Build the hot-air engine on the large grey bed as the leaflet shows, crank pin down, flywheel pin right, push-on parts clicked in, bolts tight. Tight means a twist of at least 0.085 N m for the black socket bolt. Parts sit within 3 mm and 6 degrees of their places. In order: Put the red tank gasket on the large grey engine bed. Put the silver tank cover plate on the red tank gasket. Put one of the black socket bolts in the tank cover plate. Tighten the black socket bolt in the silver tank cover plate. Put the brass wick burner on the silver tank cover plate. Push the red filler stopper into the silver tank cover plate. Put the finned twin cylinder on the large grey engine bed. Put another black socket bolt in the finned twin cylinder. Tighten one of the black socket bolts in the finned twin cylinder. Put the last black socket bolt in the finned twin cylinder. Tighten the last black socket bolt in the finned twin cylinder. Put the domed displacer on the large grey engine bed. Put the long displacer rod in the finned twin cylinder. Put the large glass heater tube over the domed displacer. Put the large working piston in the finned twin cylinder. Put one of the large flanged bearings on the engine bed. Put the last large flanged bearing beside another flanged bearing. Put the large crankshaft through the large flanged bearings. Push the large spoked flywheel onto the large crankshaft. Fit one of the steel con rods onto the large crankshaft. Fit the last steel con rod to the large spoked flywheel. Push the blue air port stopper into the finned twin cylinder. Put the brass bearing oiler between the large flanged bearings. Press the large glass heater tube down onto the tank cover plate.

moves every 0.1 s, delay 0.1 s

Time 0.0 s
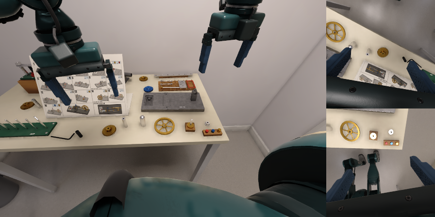C545 R546547335500600500595500531110e606491288 L458556314500600501405500469110e399512268 E483545

hold
E510499
E535498
E568496
E599494
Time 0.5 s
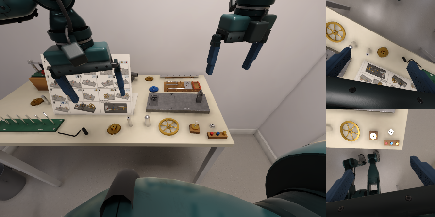C545 R555547331500600500597500523110e610491280 L465556317500600501403500477110e403512276 E487544

E616493
E616493
E599494
E566496
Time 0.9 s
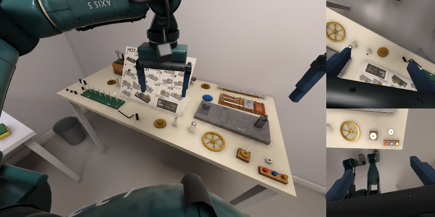C543 R597547297500600500597500475110e622492225 L511557326500600501403500525110e437513319 E515543

hold
hold
hold
hold
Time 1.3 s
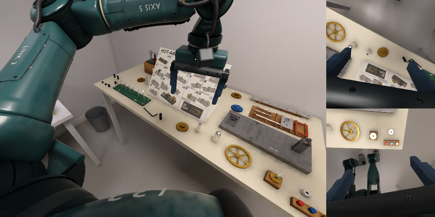C542 R607547280500600500591500459110e620492206 L527557324500600501409500541110e453513329 E525542

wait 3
E488504
E462512
E432521
E414527
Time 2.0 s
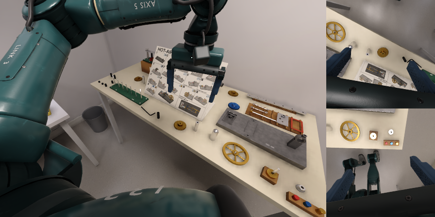C543 R604547285500600500593500464110e621492212 L522557325500600501407500536110e448513326 E522543

E418526
E443519
hold
hold
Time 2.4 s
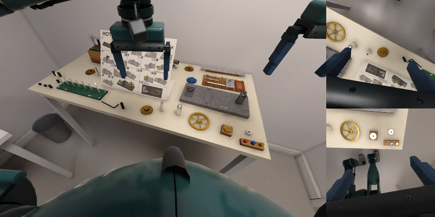C550 R580545316500600500600500497110e620490252 L489554326500600501400500503110e419511302 E502549

hold
hold
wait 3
R501500500
R503499500500502500500
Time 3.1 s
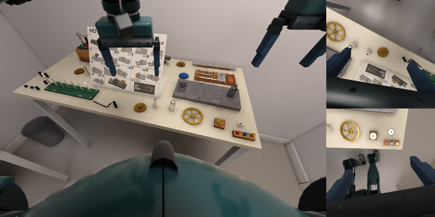C550 R576545319500600500600500501110e619489257 L486554325500600501400500499110e416510299 E500550

R507499499501505500500
R510498498501507500500
R514498497502509500500
R517498496502512500500e506502486
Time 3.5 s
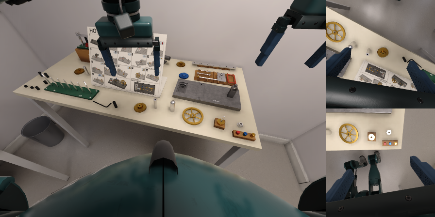C550 R579544319500600501600500494110e620490255 L486554325500600501400500499110e416510299 E500550

R521498495502515500500e506502483
R523498494503517500500e508504482
R524499493503518501500e509507481
R526500491502520502500e510510480
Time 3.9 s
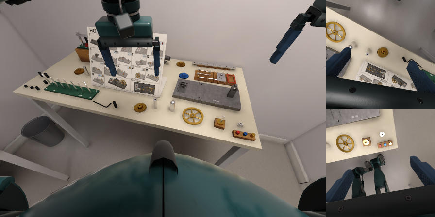C550 R588543317500600505596501473110e624492248 L486554325500600501400500499110e416510299 E500550

R527502490502521503500e511512479
R526504490502522503500
R525506489502523504500
R523509488501524505500
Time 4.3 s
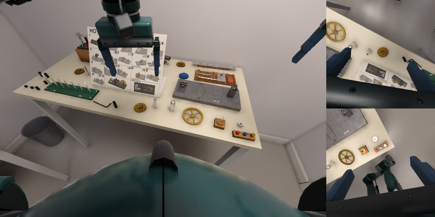C550 R600544313498600509582507444110e629498238 L486554325500600501400500499110e416510299 E500550

R520512489501524506500
R517514490500524506500
R513516492499523507500e509523487
R509518494499522507500e509527491
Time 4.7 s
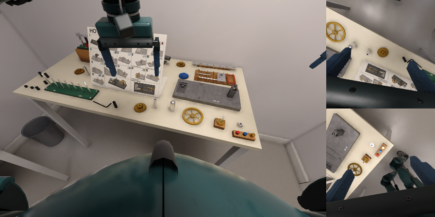C550 R609549308492599512555514417110e634508230 L486554325500600501400500499110e416511299 E500550

R505520496498521507500e509529495
R500520498498520507500e508529500
R495519501497519507500e507527505
R491519504497517507500e506527509
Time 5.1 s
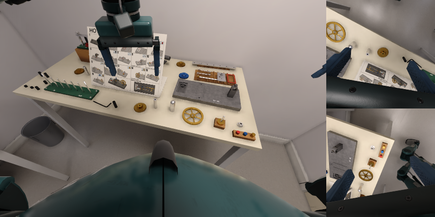C550 R611557306485598514523517404110e638521228 L486554325500600501400500499110e416510299 E500550

R488518507497515506500e505526513
R485515508497514505500e504524516
R482513509496514504500e503520518
R480511510496513502500e502516521
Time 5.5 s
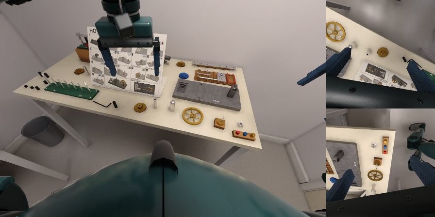C550 R606565308479597513497513401110e640532232 L486554325500600501400500499110e416510299 E500550

R480508511497511501500
R480506511498510500500e499511523
R481504511498510499500e498505522 Le500499499
R481502510498509498500e497501522
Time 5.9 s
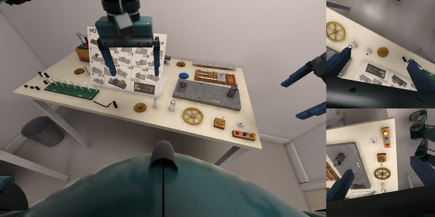C550 R598569313479597512478508403110e640539242 L486554325500600501400500499110e416510299 E500550

R480499511499510497500e496497524 Le500500500
R483498510500509496500e495496521
R487498508500508496500e496495518 Le500501500
R489498506500507496500e496494515
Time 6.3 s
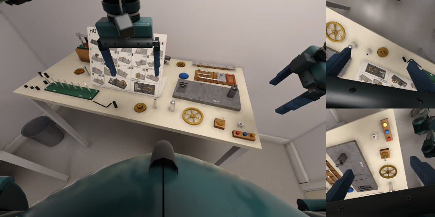C550 R590569317485598513465507406110e639538252 L486554325500600501400500499110e416510299 E500550

R490497506501507495500e495492515
R491497505501506495500e496492513
R493496504501505496500e496492511
R495497504501505497500e497493508
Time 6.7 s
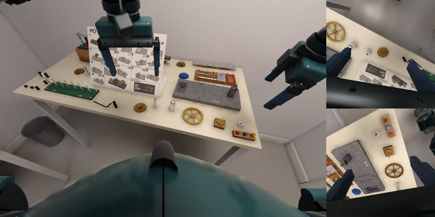C550 R585568320494599515456511411110e637535259 L486554325500600501400500499110e416510299 E500550

R496497504502504497500e497494507
R497497503501503498500e498495505
R498498501501502499500
R499500500501501499500
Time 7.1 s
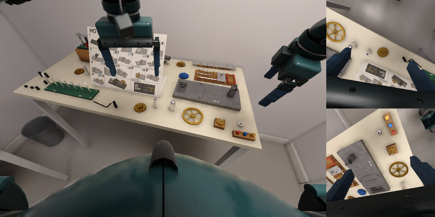C550 R583567321499599517451514414110e636532262 L486554325500600501400500499110e416510299 E500550

R500500500
hold
hold
R499503505499506501460
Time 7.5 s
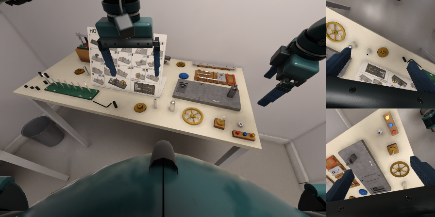C550 R583567321500598518451515414110e636532262 L486554325500600501400500499110e416510299 E500550

R497507510499513502460
R496512516499520503460
R495516520499525504460
R494519524498531505460e491499519
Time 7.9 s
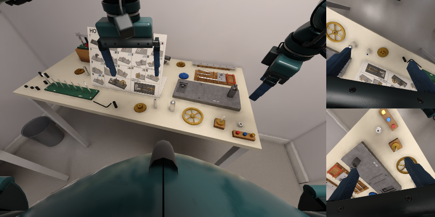C550 R582571327500599516431512428085e634532266 L486554325500600501400500499110e416510299 E500550

R493521527498535505465
R492521529498536505500
R492521528498536505500
R493521528499536504500
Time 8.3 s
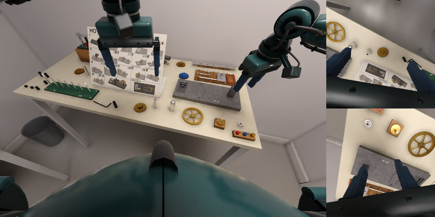C550 R578580339500599511404503473049e629533276 L486554325500600501400500499110e416510299 E500550

R493521528499537503500
R492521528498537503500e481504524
R492521528498536503500e480504523
R493521529499536503500e480506521
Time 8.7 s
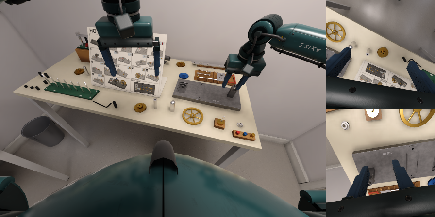C550 R575589351500600507404498529045e621535286 L486554325500600501400500499110e416510299 E500550

R493521528499536503500
R492521528499536502500
R492521528498537502500
R492521528498537501500
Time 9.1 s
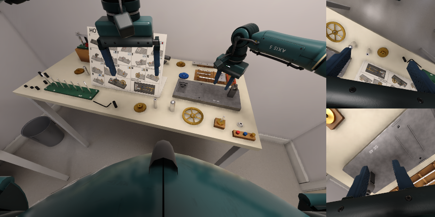C550 R572599364500600504434497575045e611538296 L486554325500600501400500499110e416510299 E500550

R493521527499535501500
R494518524499531501500
R494515520499527500500
R495511515499520500500
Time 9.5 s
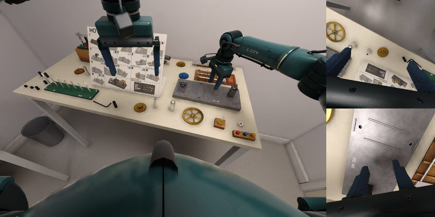C550 R569607375500600501480499598045e597543305 L486554325500600501400500499110e416510299 E500550

R497508510500513500500
R499503506501507500500
hold
hold
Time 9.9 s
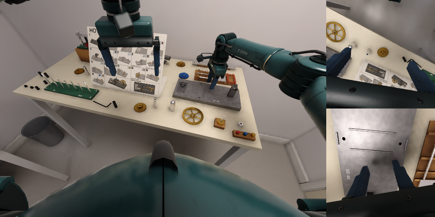C550 R568610379500600500498500600045e589546308 L486554325500600501400500499110e416510299 E500550

hold
B501500499
B507500495
B520501486
B534502476
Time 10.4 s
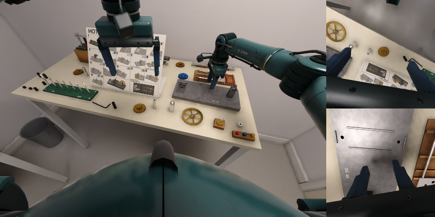C550 R568610380500600501497499600045e589546308 L486554325500600501400500499110e416510298 E500550

R501503502499500500500 B546502468
B554502463
B558502459
B559502459
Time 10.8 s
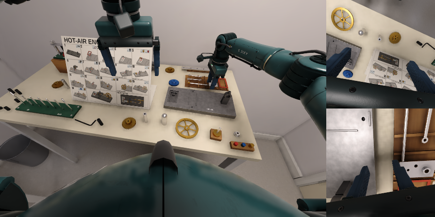C550 R568610379500600500498500600045e588546306 L486554325500600501400500499110e415510294 E500550

B556502461
B549502465
B539502472
B528501480
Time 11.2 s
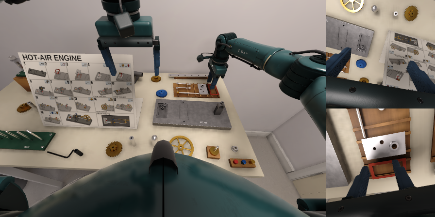C551 R568611379500600500498500600045e588545306 L486554325500600500400500499110e415510295 E500550

B514500490
hold
hold
hold
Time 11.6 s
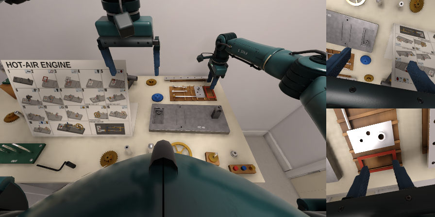C550 R568610379500600500498500600045e589546308 L486554325500600500400500499110e416510299 E500550

hold
hold
hold
R500501499
R503509498
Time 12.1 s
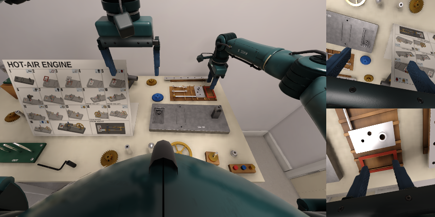C550 R568610379500600500497500600045e589546308 L486554325500600501400500499110e416510299 E500550

R506517496500501501500
R506518496
R503516498500501500500
R501515499
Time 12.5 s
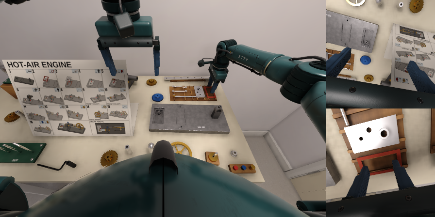C550 R570617378499600500499500600045e591548307 L486554325500600501400500499110e416510299 E500550

R500513500
R500507500
R500502500
hold
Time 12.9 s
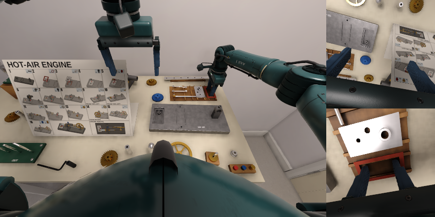C550 R570621378500600500499500600045e590551307 L486554325500600501400500499110e416510299 E500550

hold
R500500500500500500513
hold
hold
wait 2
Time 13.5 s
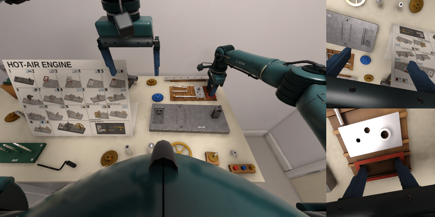C550 R570621378500600500499500600055e590551307 L486554325500600501400500499110e416510299 E500550

hold
R500492500
R500483500
R497479499
R492479497
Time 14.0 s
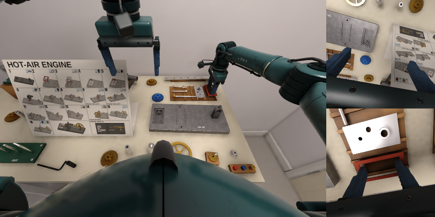C550 R570616378500600500499500600055e591549307 L486554325500600501400500499110e416510299 E500550

R479480493501500501500
R466481489501501502500
R455485484
R447489482500501501500
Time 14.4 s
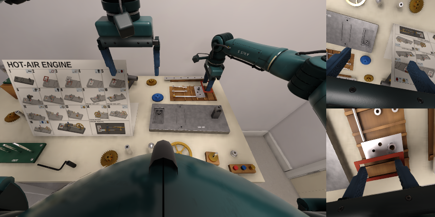C550 R559608374498600501500499600055e593545307 L486554325500600501400500499110e416510299 E500550

R444493481501501501500
R444497480501500501500
R444501480501500502500
R444505481
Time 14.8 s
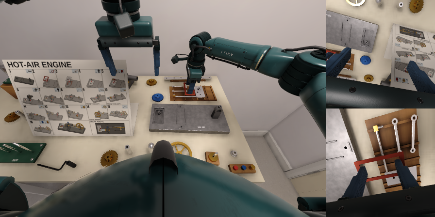C550 R534605365497600502501498600055e588543309 L486554325500600501400500499110e416510299 E500550

R448510482500501501500
R455513484500501501500
R467513489501500502500
R479511493
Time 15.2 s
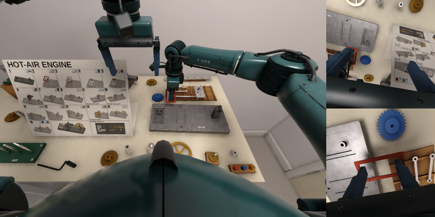C550 R512610357495600503502497600055e576546311 L486554325500600501400500499110e416510299 E500550

R489507496
hold
hold
hold
B495502500
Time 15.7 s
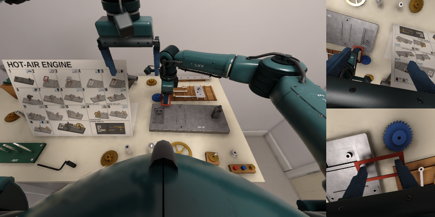C550 R508612356494600503502497600055e572548312 L486554325500600501400500499110e416510299 E500550

B484507500
B471514499
B461519499
B459520499
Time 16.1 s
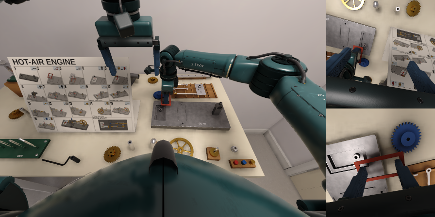C551 R508612356494600503502497600055e572548311 L486554325500600500400500499110e416510298 E500550

B467516499
R501501501500501500500 B481509499
hold
hold
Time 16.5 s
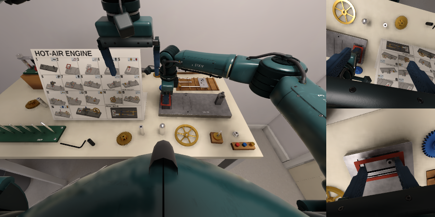C550 R508612356494600504502496600055e573548313 L486554325500600501400500499110e416510300 E500550

hold
hold
hold
hold
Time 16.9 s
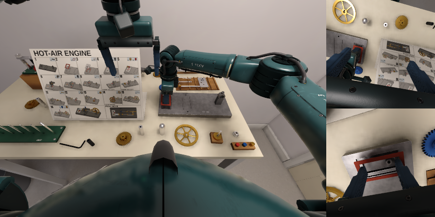C550 R508612356494600504503497600055e573548312 L486554325500600501400500499110e416510299 E500550

hold
R500504500
R500507500
R500509499
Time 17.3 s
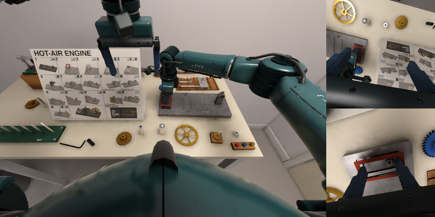C550 R508613356494600504503497600055e573548312 L486554325500600501400500499110e416510299 E500550

R500508499
hold
R500501500
hold
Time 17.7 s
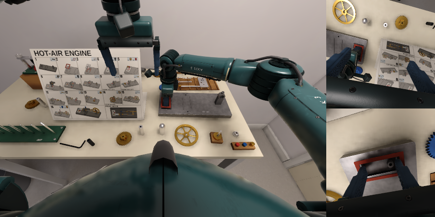C550 R508616356494600504503497600055e572549312 L486554325500600501400500499110e416510299 E500550

hold
R501502500499500501500
R502504500499500502500
R502505500500500502500
R501504500
R502503499
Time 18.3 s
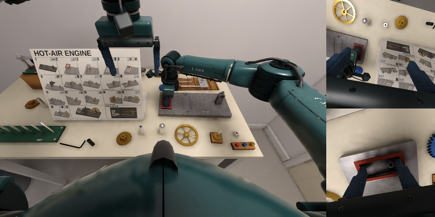C550 R509617356492600503503497600055e573551311 L486554325500600501400500499110e416510299 E500550

R503501498
R502501498499500499500
R501501499498500497500
R501502499498500496500
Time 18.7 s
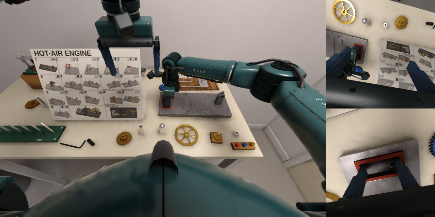C550 R509618355492600503503498600055e574551311 L486554325500600501400500499110e416510299 E500550

R501502500498500496500
hold
R501501500499500498500
R500502500
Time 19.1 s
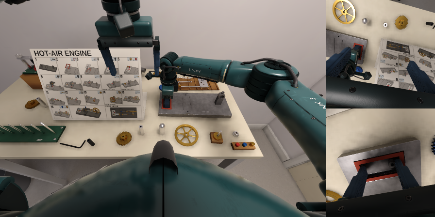C550 R510619355497600500503500600055e571551312 L486554325500600501400500499110e416510299 E500550

hold
hold
R500501501500500500497
hold
